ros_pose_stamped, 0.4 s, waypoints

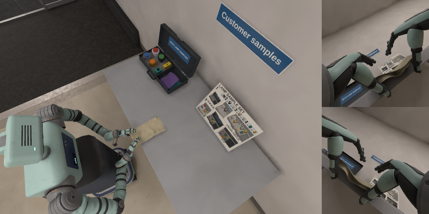R 417 -3 19, 80 47 -36, 34 13 93, 81, tips 13 -9 104, 18 85 106, 3 87 106. L 410 71 20, 88 -30 -36, -36 6 -93, 81, tips 12 8 104, 18 -86 105, 3 -87 105. Base. Camera 482 -343 1207, 16 40 -90, 91 -41 -2
right_pose: {position: {x: 0.4168, y: -0.0034, z: 0.0187}, orientation: {x: 0.430, y: 0.705, z: 0.498, w: 0.265}}
right_gripper: {position: 0.0806}
right_thumb: {thumb_x: 0.0130, thumb_y: -0.0086, thumb_z: 0.1038}
right_index: {index_x: 0.0179, index_y: 0.0851, index_z: 0.1056}
right_middle: {middle_x: 0.0034, middle_y: 0.0870, middle_z: 0.1055}
left_pose: {position: {x: 0.4097, y: 0.0713, z: 0.0198}, orientation: {x: -0.497, y: 0.657, z: -0.470, w: 0.317}}
left_gripper: {position: 0.0806}
left_thumb: {thumb_x: 0.0122, thumb_y: 0.0078, thumb_z: 0.1040}
left_index: {index_x: 0.0180, index_y: -0.0859, index_z: 0.1053}
left_middle: {middle_x: 0.0029, middle_y: -0.0872, middle_z: 0.1055}
base: {forward: 0.0000, left: 0.0000, turn_left: 0.000}

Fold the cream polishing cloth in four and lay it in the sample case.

right_pose: {position: {x: 0.4165, y: -0.0036, z: 0.0218}, orientation: {x: 0.433, y: 0.702, z: 0.497, w: 0.268}}
right_gripper: {position: 0.0801}
right_thumb: {thumb_x: 0.0132, thumb_y: -0.0083, thumb_z: 0.1047}
right_index: {index_x: 0.0179, index_y: 0.0862, index_z: 0.1056}
right_middle: {middle_x: 0.0035, middle_y: 0.0866, middle_z: 0.1055}
left_pose: {position: {x: 0.4092, y: 0.0707, z: 0.0224}, orientation: {x: -0.496, y: 0.661, z: -0.469, w: 0.314}}
left_thumb: {thumb_x: 0.0123, thumb_y: 0.0077, thumb_z: 0.1044}
left_index: {index_x: 0.0180, index_y: -0.0875, index_z: 0.1056}
left_middle: {middle_x: 0.0030, middle_y: -0.0874, middle_z: 0.1054}
base: {forward: 0.0006, left: 0.0002, turn_left: 0.000}
